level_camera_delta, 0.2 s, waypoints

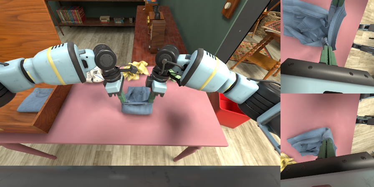R 48 430 302, -21 96 -16, 1 -16 -99, 3. L -80 431 303, 20 97 -15, -3 -15 -99, 2. Base. Head 0 52. Camera 536, 0 79 62, 100 0 0

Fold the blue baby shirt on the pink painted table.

R500500519498500500497 L500500521498500500498 B500500500
